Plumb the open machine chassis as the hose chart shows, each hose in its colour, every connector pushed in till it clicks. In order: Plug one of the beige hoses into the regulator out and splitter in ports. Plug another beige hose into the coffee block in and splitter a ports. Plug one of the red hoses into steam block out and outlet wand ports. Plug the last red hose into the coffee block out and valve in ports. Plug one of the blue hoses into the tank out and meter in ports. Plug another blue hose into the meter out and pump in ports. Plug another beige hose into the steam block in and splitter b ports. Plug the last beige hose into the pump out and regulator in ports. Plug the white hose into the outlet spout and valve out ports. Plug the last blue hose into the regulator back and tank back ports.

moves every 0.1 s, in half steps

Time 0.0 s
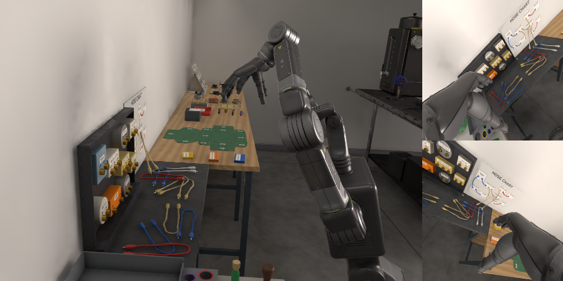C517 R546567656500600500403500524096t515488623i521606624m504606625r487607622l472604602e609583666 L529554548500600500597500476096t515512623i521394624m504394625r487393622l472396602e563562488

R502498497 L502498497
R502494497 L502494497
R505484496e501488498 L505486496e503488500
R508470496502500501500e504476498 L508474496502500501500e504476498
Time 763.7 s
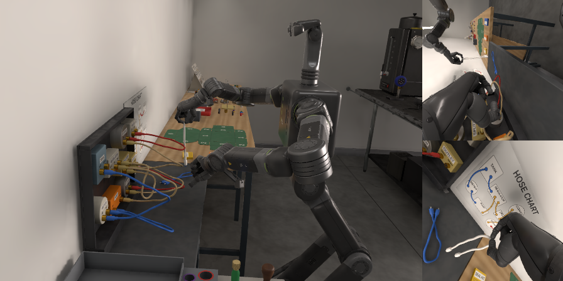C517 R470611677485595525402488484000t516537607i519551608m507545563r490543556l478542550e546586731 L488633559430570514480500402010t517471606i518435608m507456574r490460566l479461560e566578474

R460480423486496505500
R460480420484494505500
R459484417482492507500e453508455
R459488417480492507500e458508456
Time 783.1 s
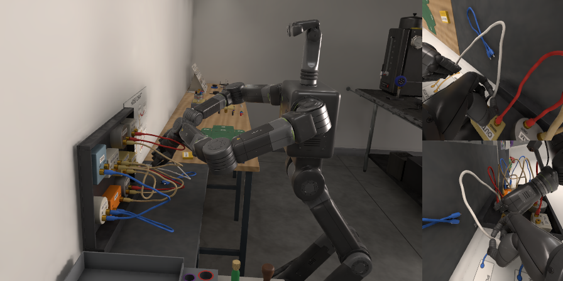C517 R449638647428570501498500400000t516537606i519554609m507545563r490543556l478542551e534580723 L445640609427560466498449414000t518463606i520444608m507455563r490457556l478458551e512599536

L501498496
hold
hold
hold
L484496498
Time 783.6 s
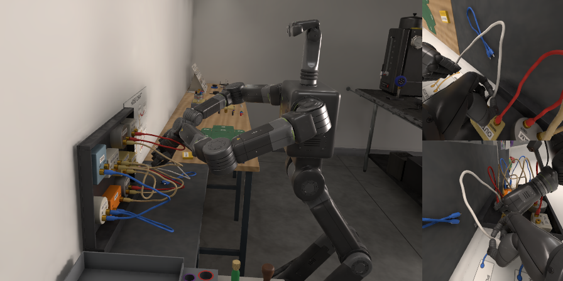C517 R449638647428570502498500400000t516537606i519554609m507545563r490543556l478542551e534580723 L445640608427560466498449414000t518463606i520444608m507455563r490457556l478458551e513599536

L467494498
L470492497
L484496498
L493498500
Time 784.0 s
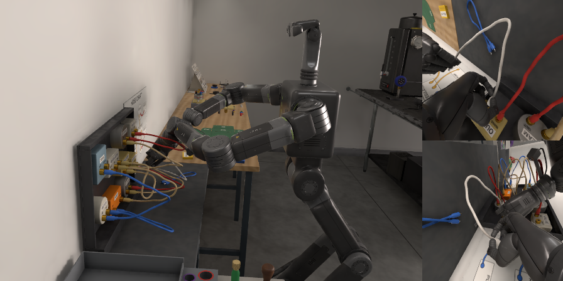C517 R449638647428570502498500400000t516537606i519554609m507545563r490543556l478542551e534580723 L439640608427560466498449414000t518463606i520444608m507455563r490457556l478458551e512598539

L496496499
R504496498 L496496499
L496496499t500491496i501509495
L494494501t500490495i501510494
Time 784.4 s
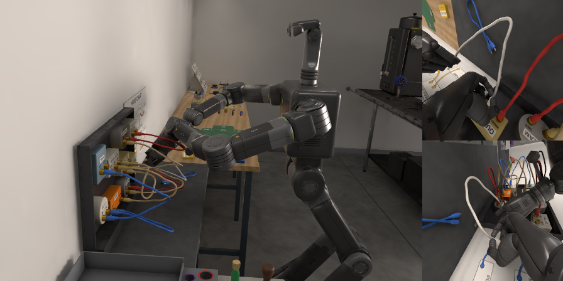C517 R450638647428570501498500400000t516537606i519554609m507545563r490543556l478542551e534580724 L439640608427560466498449414000t519463606i520444608m507455563r490457556l478458551e511598539

L496492502t500488494i501512493
Lt500487493i501513492
L497496500t500485492i502515491
Lt501485491i503515490
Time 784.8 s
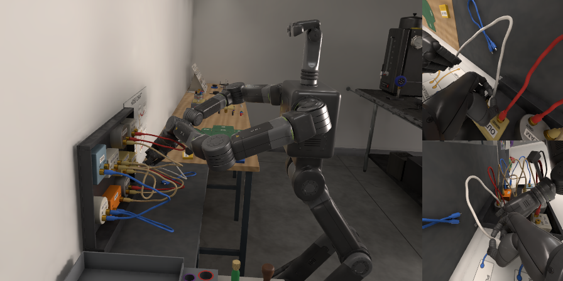C517 R450638647428570502498500400000t516537606i519554609m507545563r490543556l478542551e534580723 L439639609427560466498449414000t519463606i519444608m507455563r490457556l478458551e511597540

hold
hold
L485494494t501481487i504518487
L473492490502502501500t501480487i504519487
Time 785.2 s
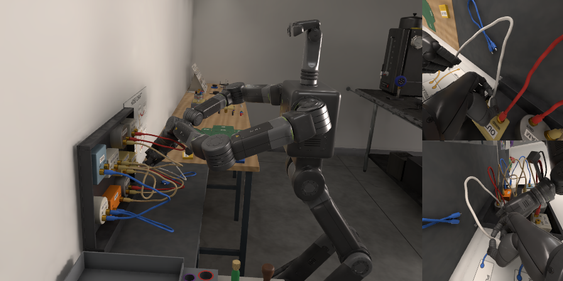C517 R450638647428570502498500400000t516537606i519554609m507545563r490543556l478542551e534580723 L438640609428560466498449414000t520463606i519444608m507455563r490457556l478458551e511597540

L461490486
L454490481
L456490482499498504500
L460488483
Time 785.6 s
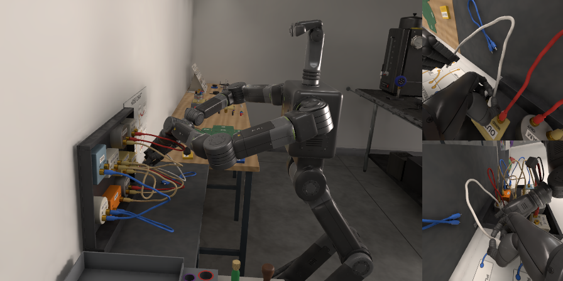C517 R451637647428569502498500400000t516537606i519554609m507545563r490543556l478542551e534580723 L437640609427561468496449414000t523463605i520444605m507455563r490457556l478458551e511597541

L476490489
L490492493e498490493
L492492491
hold
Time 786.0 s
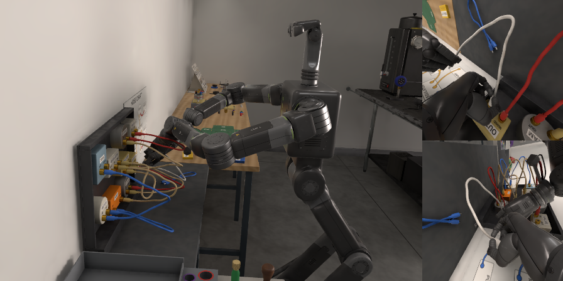C517 R450638647428570501498500400000t516537606i519554609m507545563r490543556l478542551e534580723 L437639610427560467497449414000t523463606i519445606m507455563r490457556l478458551e511596540

L489494492
hold
hold
L499496494t497481488i503517491
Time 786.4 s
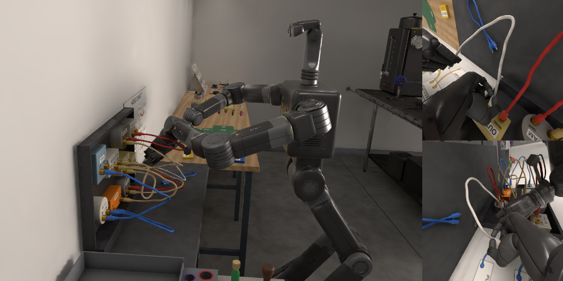C517 R450638647428570501498500400000t516537606i519554609m507545563r490543556l478542551e534580723 L437639610427560467497449414000t523462606i519445606m507455563r490457556l478458551e510596541

L508498496
L508498499t498483488i503516491
Lt498483488
Lt498484490i503514492
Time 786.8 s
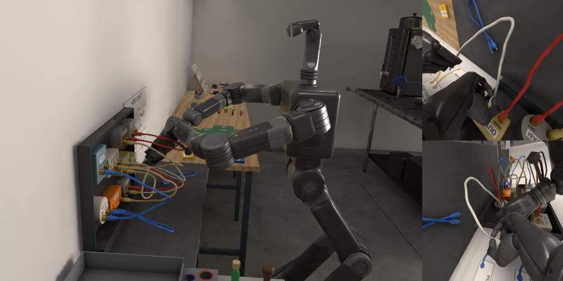C517 R449638647428570501498500400000t516537606i519554609m507545563r490543556l478542551e534580723 L438639610427559467498449414000t521463607i519445607m507455563r490457556l478458551e511597540

Lt498488493i502511495r500499499
Lt497492495i501508497m500500499
hold
L502498497
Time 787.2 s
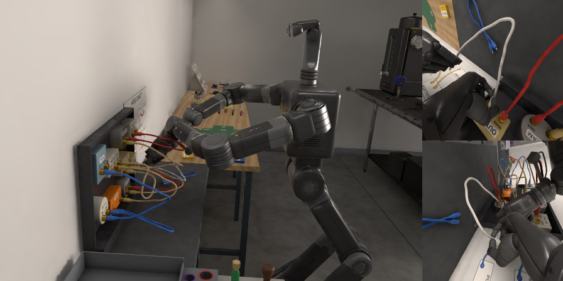C517 R450638647428570501498500400000t516537606i519554609m507545563r490543556l478542551e534580724 L438639610427559467498449414000t520463608i519445608m507455562r490456556l478458551e511596540

Lm500500501
Lt498489493i502510494
L500498500
L498496499
L498492496
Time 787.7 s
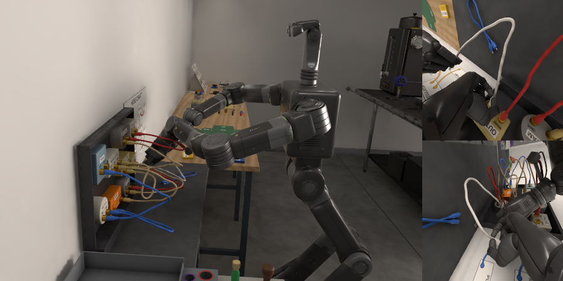C517 R450638647428570502498500400000t516537606i519554609m507545563r490543556l478542551e534580724 L438639610427559466498449414000t520463608i519445608m507455563r490456556l478458551e511596540

L492492491500500500500t499487492i503512493
L478492489t499485490i503514491
L466492485t500483489i504516490
L456492482t500481487i504517489
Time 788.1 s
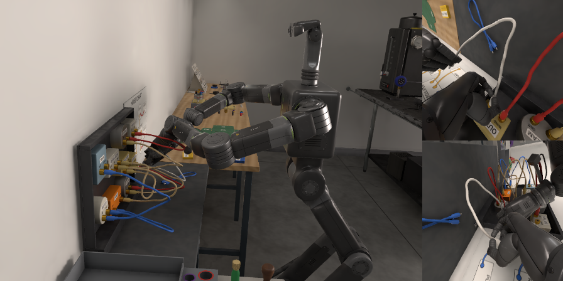C517 R450638647428569502498500400000t516537606i519554609m507545563r490543556l478542551e534580724 L437639609427560467497449414000t523463607i519445607m507455563r490456556l478458551e510596541

L454496481t498479486i504518489
L456498482500498503500t497478485i504519489
L462500484i504518491
L482510487t497484490i503513493
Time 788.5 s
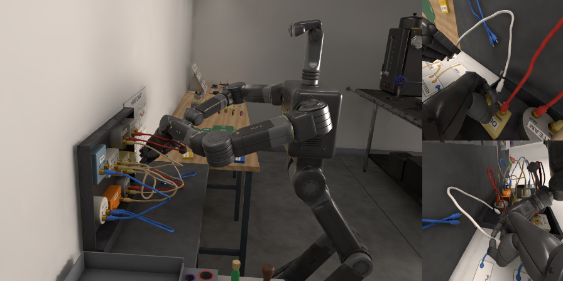C517 R450638647428570502498500400000t516537606i519554609m507545563r490543556l478542551e534580723 L432639607427560466498449414000t524457604i520450605m507455563r490456556l478458551e510595542

L498498493i503514491
L506488495t497484489
Lt497483488i503515490
hold
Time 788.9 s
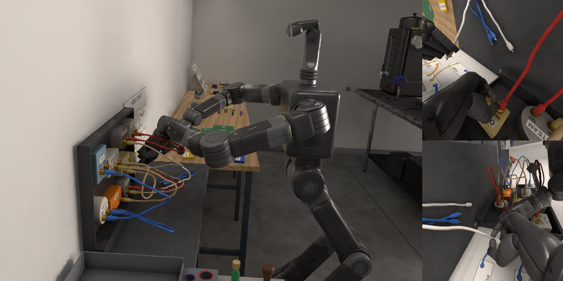C517 R450638647428570501498500400000t516537606i519554609m507545563r490543556l478542551e534580724 L431638606427560466498449414000t523457605i520450605m507455563r490456556l478458551e510595541

hold
Lt497486489i503514491m500499498r500500499l500499499
Lt497490493i502509495m500499497r500499498l500499498
Lt496495496i501505498
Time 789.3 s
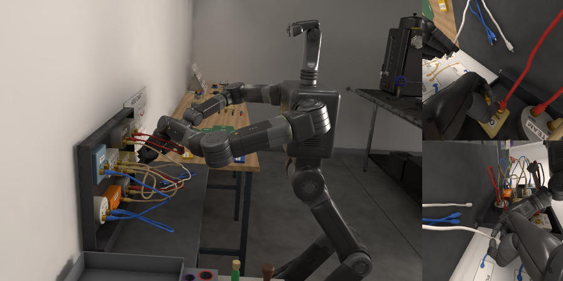C517 R449638647428570502498500400000t516537606i519554609m507545563r490543556l478542551e534580724 L431638606427560466498449414000t523457605i520449606m507454561r490456555l478458550e510595541

R504496498500498500500 L507496498t496499497i500502499
R502498507500492500500 L522496501t496502498i500497500m500501502r500501501l500501501
R498498516500488500500 L537496507503496500500t496509500i498489502m500503507r500502504l501502505
R493498522500482500500 L542496514507488500500t497514501i498484502m500504511r500502509l501503507
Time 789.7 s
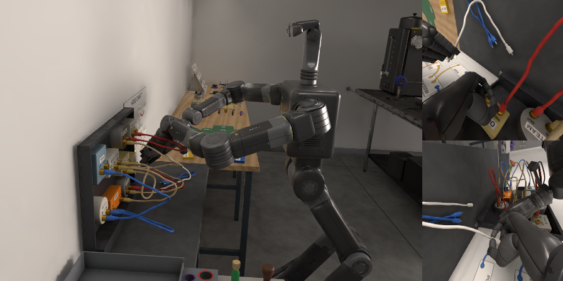C517 R449638648428570498503500400000t516537606i519554609m507545563r490543556l478542551e535578724 L435638607428560466499450414000t519462604i519445607m507456563r490457556l478459551e510596540

R495498521500476500500 L540498520512480501500m499501510r500502507l501502509
R497498520500474500500 L536500522516476502500t499506501i499494500
R499496519500478500500 L531502525519472501500t500501500i500499500m500499504r500500502
R498496513499486502500 L529508524518470503500t500499500i500501500r500500502
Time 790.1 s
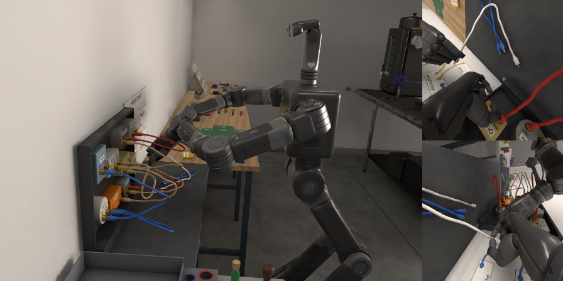C517 R448638653430570487519500402000t516537606i519554609m507545563r490543556l478542551e537585725 L442639612433563461513459410013t518473606i517433608m506457573r490459563l479461559e512600541

L526510522518470503500r500500502
R501498498502498501500 L524512518518472506500i500501500r500500502
L521512518518472506500t500499500i500501500r500501502
L520516517517470508500
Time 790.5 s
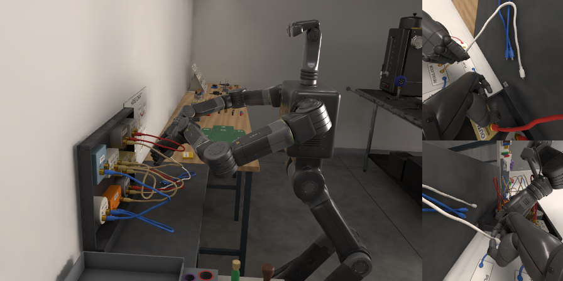C517 R448638653430569484522500402000t516537606i519554609m507545563r490543556l478542551e537586725 L447642616440567456533471410012t518472606i517434608m506457574r490459566l479461560e514606544

L518518516517470508500t500499500i500501500
L518520516516470509500i500501500
L516522515516472509500
L518524513514472511500
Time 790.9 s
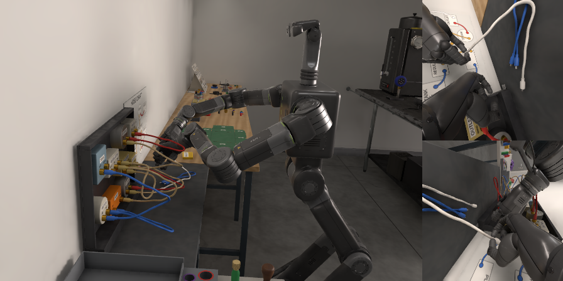C517 R448638653430569485522500402000t516537606i519554609m507545563r490543556l478542551e537586725 L450646620446569452553484417010t518471606i517435608m506457574r490460566l479461560e517612550

L518528513514470511500
L518532513513472512500
L518538513513472512500
L518542513510480510500
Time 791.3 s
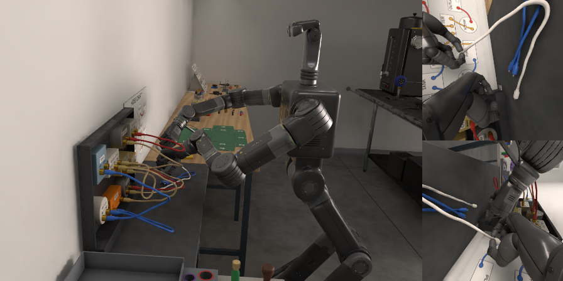C517 R448638653430569485522500402000t516537606i519554609m507545563r490543556l478542551e537586725 L454653622450570448570497429010t518471606i517435608m506457574r490460566l479461560e522619556

L516544515505490506500e515516524
L511530508
L506512502500498500500
hold
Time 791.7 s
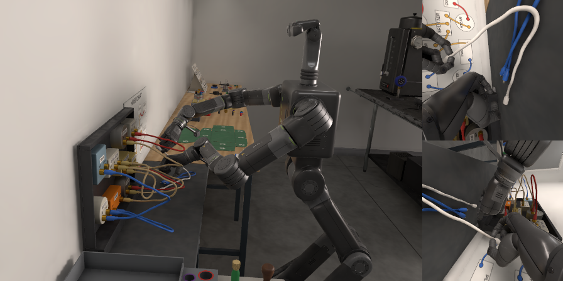C517 R448638653430569485522500402000t516537606i519554609m507545563r490543556l478542551e537586725 L456660625451569447573500432010t518471606i517435608m506457574r490460566l479461560e524621559

L502498497500500500500
hold
L500504497
L494520495500498500500
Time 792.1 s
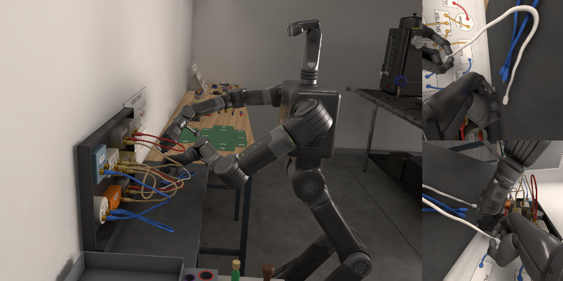C517 R448638653430569485522500402000t516537606i519554609m507545563r490543556l478542551e537586725 L456660624451569447573500432010t518471606i517435608m506457574r490460566l479461560e524621559

L490536493500496500500
L495542494500496500500
L498538496502496501500
L501530498
